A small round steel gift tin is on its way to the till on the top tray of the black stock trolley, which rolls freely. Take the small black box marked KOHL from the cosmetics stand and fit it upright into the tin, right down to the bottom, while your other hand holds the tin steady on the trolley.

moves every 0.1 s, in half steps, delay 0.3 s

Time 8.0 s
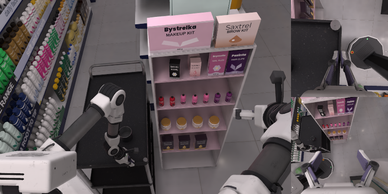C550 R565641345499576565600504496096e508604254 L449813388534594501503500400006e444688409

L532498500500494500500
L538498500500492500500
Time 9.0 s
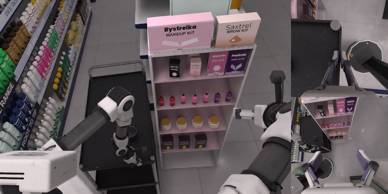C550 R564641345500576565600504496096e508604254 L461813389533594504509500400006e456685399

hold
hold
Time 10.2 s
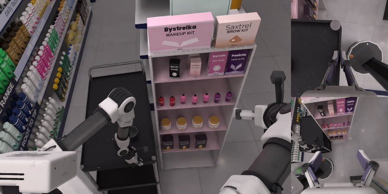C550 R565641345499576565600504496096e508604254 L462813389533594504510501401006e456685398

hold
hold
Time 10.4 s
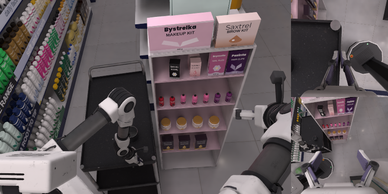C550 R565641345499576565600504496096e508604254 L462813389533594504510501401009e456685398

L498498498500500500507
L498486496498500498500
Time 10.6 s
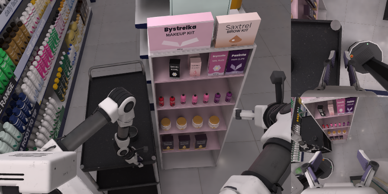C550 R565641345499576565600504496096e508604254 L462813389533594504510501401026e456685399

L498468496498498498523
L491450514500492500500
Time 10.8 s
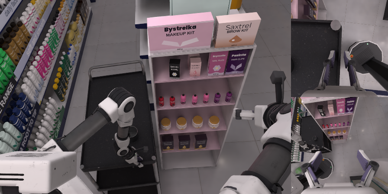C550 R565641345499576565600504496096e508604254 L462812389533594504510501401033e456685399

L480440541502484500540
L466442576502474500532
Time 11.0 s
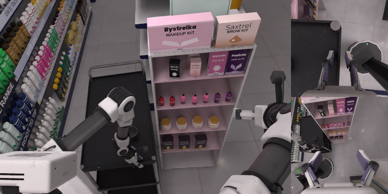C550 R565641345499576565600504496096e508604254 L462810388534594503510500401044e456683399

L451452605502464500529
L446464623502458500500
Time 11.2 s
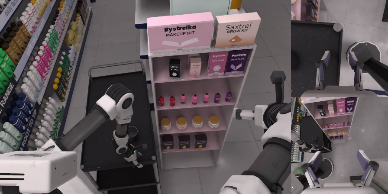C550 R565641345499576565600504496096e508604254 L460804392533594506515501401067e452677401

L444472629502456498500
L452480620502458496500
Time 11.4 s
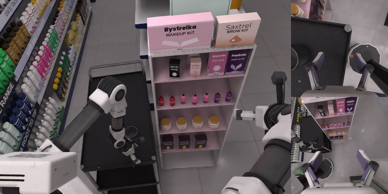C550 R565641344499576565600504496096e508604254 L456799401533594510526501403095e442671408

L457486606502462496500
L470490578502470498500
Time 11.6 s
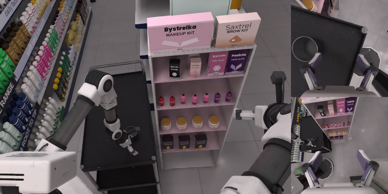C550 R564641345499576565600504496096e508604254 L449796417532593516543500410096e428668415

L480492551502480500500
L491496524502490500500
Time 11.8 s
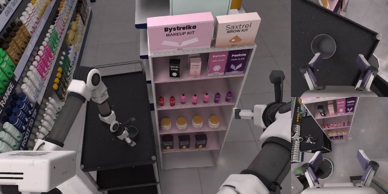C550 R564641345499576565600504496096e508604254 L446795425532593519551500414096e417667419

L496498510
hold
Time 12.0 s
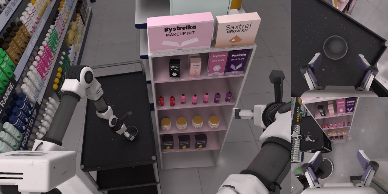C550 R564641345499576565600504496096e508604254 L444794431531593521558499419096e412667420

L498498498500498502500
hold
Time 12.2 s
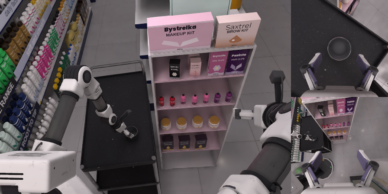C550 R564641345499576565600504496096e508604254 L444794432531593522559500419096e411667420

L500498498
hold
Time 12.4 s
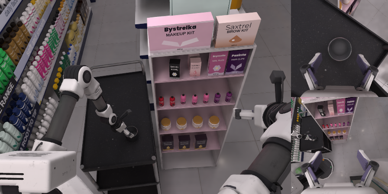C550 R564641345499576565600504496096e508604254 L444794432530593522559500419096e411667420

hold
L502510500
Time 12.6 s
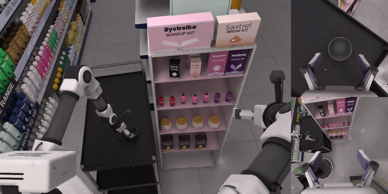C550 R564641345499576565600504496096e508604254 L444794432530593522560500420096e412667420

L506522502
L510536504
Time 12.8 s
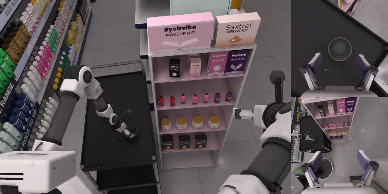C550 R564641345499576565600504496096e508604254 L444794432530593522560500420096e412667420

L514542505
L514546507
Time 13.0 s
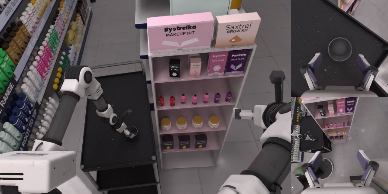C550 R564641345500576565600504496096e508604254 L445797433530593522559500420096e414669420

L514542507502500498500
L510534504
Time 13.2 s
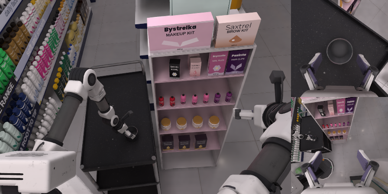C550 R564641345500576565600504496096e508604254 L446801433530593522560500420096e417673420

L506522502
L502510500
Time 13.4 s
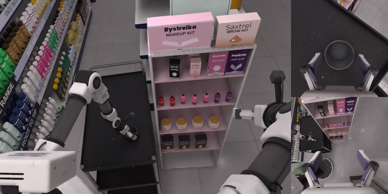C550 R565641345499576565600504496096e508604254 L447806434530593522560500420096e421677420

hold
hold
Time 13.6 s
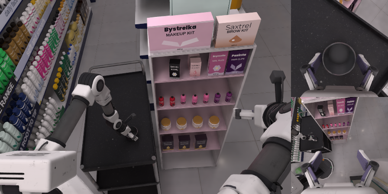C550 R564641345499576565600504496096e508604254 L448808435530593522559500420096e423680420

L500498498500500500474
hold
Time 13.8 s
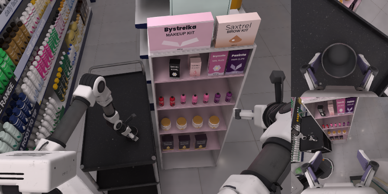C550 R564641345499576565600504496096e508604254 L448809435530593523559500420096e423680420

hold
hold
L500498496
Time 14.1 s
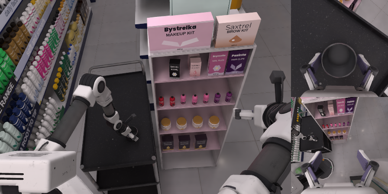C550 R564641345499576565600504496096e508604254 L449809435530593522559500420080e423680419

L505492488
L515486475
